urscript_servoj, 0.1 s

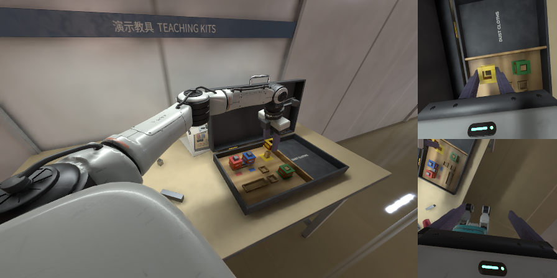R joints 154 11 -129 64 -28 105 -141, 426 -111 1235, 0 0 -100, 0 -100 0, 128. L joints 92 27 -92 47 91 -76 0, 685 263 888, 24 -7 -97, -35 -94 -2, 44. Torso joints 306. Base. Head 49 36. Camera 128 66 1291, 54 61 -58, 75 -66 0
servoj([2.6815, 0.1877, -2.2452, 1.1178, -0.4844, 1.8250, -2.4619]) # right
rq_move(0) # right
servoj([1.6020, 0.4732, -1.6110, 0.8224, 1.5934, -1.3214, -0.0082]) # left
rq_move(168) # left
set_torso([0.306])
set_base([0.000, 0.000, 0.0000])
set_head([0.8517, 0.6197])

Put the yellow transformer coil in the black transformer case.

servoj([2.6822, 0.1889, -2.2455, 1.1202, -0.4846, 1.8240, -2.4614]) # right
servoj([1.5863, 0.4916, -1.6120, 0.8516, 1.5867, -1.3052, 0.0037]) # left
rq_move(179) # left
